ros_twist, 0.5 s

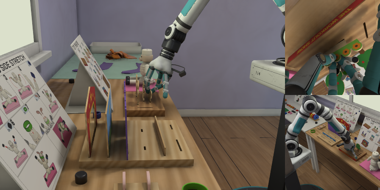R 519 -255 65, 39 5 -92, 91 -16 37, 6, tips 0 0 144, 112 -36 129, 9 14 149, -9 14 149, -112 -36 129. Base. Camera 812 851 399, -21 -93 -30, -98 22 2

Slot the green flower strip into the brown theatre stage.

twist: {linear: {x: 0.005, y: 0.008, z: -0.007}, angular: {x: -0.20, y: 0.03, z: 0.00}}
gripper: {position: 0.000}
thumb: {thumb_x: 0.000, thumb_y: 0.000, thumb_z: 0.000}
index: {index_x: 0.000, index_y: 0.000, index_z: 0.000}
middle: {middle_x: 0.000, middle_y: 0.000, middle_z: 0.000}
ring: {ring_x: 0.000, ring_y: 0.000, ring_z: 0.000}
little: {little_x: 0.000, little_y: 0.000, little_z: 0.000}
cmd_vel: {linear: {x: 0.000, y: 0.000}, angular: {z: 0.000}}
